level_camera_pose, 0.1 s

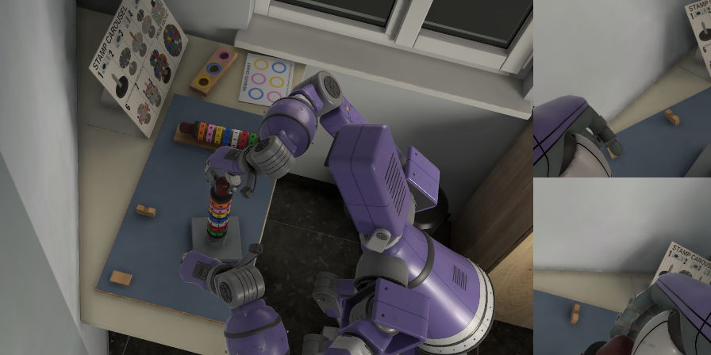R 42 1234 748, 0 100 0, -81 0 58, 27, tips 14 26 124, 24 67 125, 6 68 125, -10 41 59. L 12 1292 564, 12 94 32, 94 0 -35, 38, tips 15 -11 124, 15 -83 125, 6 -44 74, -10 -40 66. Base. Camera 1539, 10 84 53, 99 -12 0
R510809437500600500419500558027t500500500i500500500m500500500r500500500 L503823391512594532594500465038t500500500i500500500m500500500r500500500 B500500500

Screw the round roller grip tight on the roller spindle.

R510808437500600500422500562029t500499500i500501500m500501500r500500501 L503823391512594532594500465037t501499500
